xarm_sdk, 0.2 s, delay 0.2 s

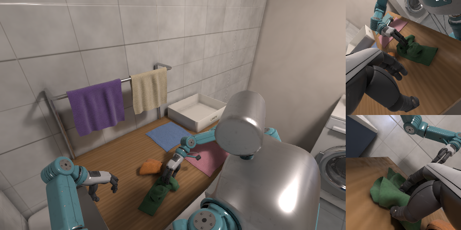R 431 39 25, -1 45 -89, -2 89 45, 24, tips 15 25 124, 21 63 126, 4 65 126. L 517 318 143, 0 1 -100, 18 98 1, 50, tips 15 -14 124, 21 -79 126, 4 -79 125. Base. Camera 30 456 762, 57 -64 -51, -75 -66 -1
right.set_servo_cartesian([431.3, 39.4, 24.8, 153.0, 0.1, -178.6])
right.set_gripper_position(214)
right.move_thumb(15.4, 24.8, 124.4)
right.move_index(21.3, 63.5, 125.9)
right.move_middle(4.2, 64.6, 125.7)
left.set_servo_cartesian([516.9, 317.6, 142.9, 179.7, -0.3, 169.7])
left.set_gripper_position(443)
left.move_thumb(14.9, -14.2, 124.3)
left.move_index(21.4, -79.3, 125.5)
left.move_middle(3.7, -79.0, 125.3)
base.move(0.0, 0.0, 0.0)

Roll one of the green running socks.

right.set_servo_cartesian([431.5, 43.2, 20.4, 152.2, 0.2, -178.6])
right.set_gripper_position(24)
right.move_thumb(15.5, 31.5, 124.3)
right.move_index(21.4, 53.3, 125.3)
right.move_middle(4.1, 55.4, 125.1)
left.set_servo_cartesian([517.3, 317.8, 142.7, 179.7, -0.3, 169.7])
left.set_gripper_position(446)
left.move_thumb(14.8, -13.9, 124.3)
left.move_index(21.3, -80.1, 124.9)
